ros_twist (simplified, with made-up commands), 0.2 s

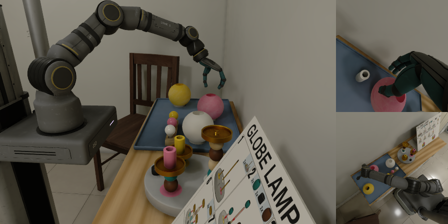R 541 329 129, -3 0 -100, 98 -21 -2, 42, tips 12 12 105, 18 66 105, 3 67 105. Base. Camera 479 -659 410, -12 92 -38, 99 12 -3

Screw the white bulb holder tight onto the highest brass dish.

twist: {linear: {x: 0.029, y: 0.094, z: -0.121}, angular: {x: 0.00, y: -0.06, z: 0.34}}
gripper: {position: 0.042}
thumb: {thumb_x: 0.000, thumb_y: 0.000, thumb_z: 0.000}
index: {index_x: 0.000, index_y: 0.000, index_z: 0.000}
middle: {middle_x: 0.000, middle_y: 0.000, middle_z: 0.000}
cmd_vel: {linear: {x: 0.000, y: 0.000}, angular: {z: 0.00}}
